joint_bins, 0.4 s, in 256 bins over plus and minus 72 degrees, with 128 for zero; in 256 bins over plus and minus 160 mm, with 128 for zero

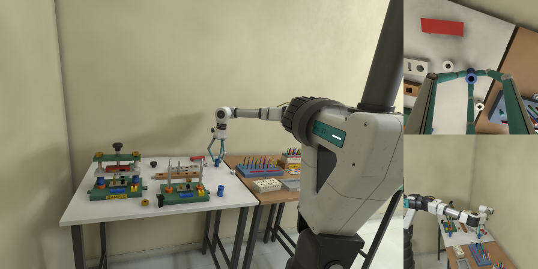R joints 107 113 -111 89 -96 83 -29, 251 -678 39, -1 0 -100, -99 -11 1, 22, tips 0 -17 199, 15 9 199, -15 9 199. Torso joints 360. Base. Camera 321 417 515, 3 -96 -28, -99 -7 10

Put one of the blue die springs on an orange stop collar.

127 128 140 147 129 141 137 11 128 128 128 128 128 128 128 128 128 127 128 128 128
